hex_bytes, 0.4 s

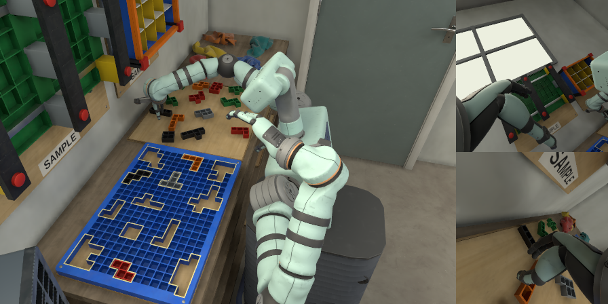R -278 878 1270, 0 100 -2, -7 2 100, 36, tips 13 15 104, 18 64 105, 3 64 105. L 47 480 630, -50 58 65, 59 77 -24, 81, tips 13 10 103, 18 -89 104, 3 -90 105. Base. Camera 954, 1 65 76, 100 -2 0

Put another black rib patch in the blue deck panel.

746B7985A7E07FBB408D8800800800800800800800800800800800800800800800000800800800800800800800800800800800800
